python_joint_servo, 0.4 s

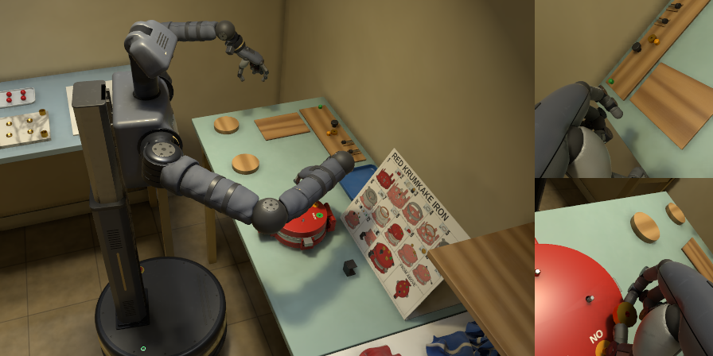R joints 81 43 -83 81 120 -86 -85, 515 -178 92, 1 0 -100, -51 86 0, 12, tips 17 28 106, 18 65 107, 6 45 63, -10 43 56, -22 42 50. L joints 117 94 -105 120 83 -65 18, 451 402 184, 0 0 -100, -98 18 0, 42, tips 15 -7 118, 15 -86 120, 7 -43 74, -10 -40 66, -21 -39 59. Torso joints 686. Base. Camera 67 -1402 1295, 19 73 -66, 98 -22 4
right.servo_j([1.415, 0.749, -1.445, 1.416, 2.095, -1.493, -1.477])
right.gripper.move(0.012)
right.move_thumb(0.017, 0.028, 0.106)
right.move_index(0.018, 0.065, 0.107)
right.move_middle(0.006, 0.045, 0.063)
right.move_ring(-0.010, 0.043, 0.056)
right.move_little(-0.022, 0.042, 0.050)
left.servo_j([2.037, 1.637, -1.840, 2.095, 1.453, -1.134, 0.311])
left.gripper.move(0.042)
left.move_thumb(0.015, -0.007, 0.118)
left.move_index(0.015, -0.086, 0.120)
left.move_middle(0.007, -0.043, 0.074)
left.move_ring(-0.010, -0.040, 0.066)
left.move_little(-0.021, -0.039, 0.059)
torso.move(0.686)
base.move(0.000, 0.000, 0.000)

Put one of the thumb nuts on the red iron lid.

right.servo_j([1.410, 0.769, -1.436, 1.483, 2.096, -1.632, -1.637])
right.gripper.move(0.000)
right.move_thumb(0.018, 0.036, 0.103)
right.move_index(0.020, 0.055, 0.103)
right.move_middle(0.006, 0.045, 0.062)
left.move_ring(-0.010, -0.040, 0.065)
